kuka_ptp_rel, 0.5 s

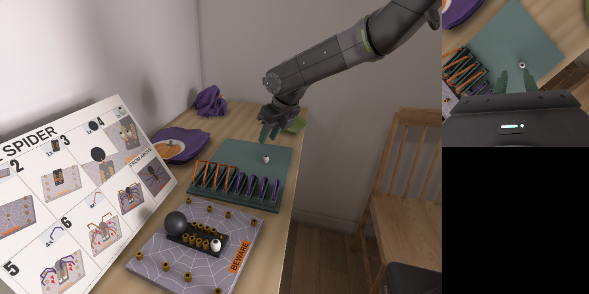R joints 30 29 91 -4 38 10, 490 -338 113, 30 -23 -93, -61 -79 -1, 34. Torso joints 357. Base. Camera 392 351 459, 30 -82 -48, -94 -33 -2

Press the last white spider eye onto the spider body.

PTP_REL {A1 1.88, A2 5.98, A3 0.88, A4 -0.37, A5 -6.26, A6 0.36}
